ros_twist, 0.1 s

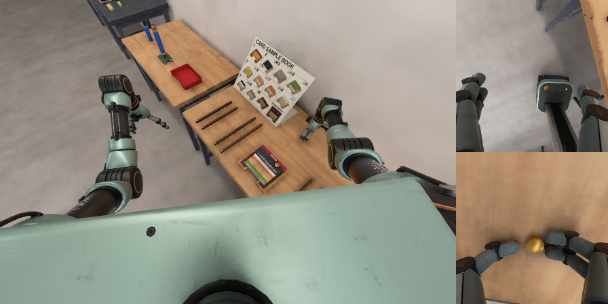R 536 -509 860, 0 0 -100, -73 69 -1, 32, tips 0 -25 129, 12 24 130, -12 24 130. L 566 305 1021, 0 0 -100, 0 -100 0, 126, tips 0 75 145, 12 -74 147, -12 -74 147. Base. Camera 116 -8 1609, 44 -5 -90, -12 -99 0

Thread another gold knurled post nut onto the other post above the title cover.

right_twist: {linear: {x: 0.000, y: 0.000, z: 0.000}, angular: {x: 0.00, y: 0.00, z: 0.00}}
right_gripper: {position: 0.027}
right_thumb: {thumb_x: 0.000, thumb_y: 0.040, thumb_z: 0.000}
right_index: {index_x: 0.000, index_y: -0.036, index_z: 0.001}
right_middle: {middle_x: 0.000, middle_y: -0.042, middle_z: -0.006}
left_twist: {linear: {x: 0.000, y: 0.000, z: 0.000}, angular: {x: 0.00, y: 0.00, z: 0.00}}
left_gripper: {position: 0.126}
left_thumb: {thumb_x: 0.000, thumb_y: 0.000, thumb_z: 0.000}
left_index: {index_x: 0.000, index_y: 0.000, index_z: 0.000}
left_middle: {middle_x: 0.000, middle_y: 0.000, middle_z: 0.000}
cmd_vel: {linear: {x: 0.000, y: 0.000}, angular: {z: 0.00}}
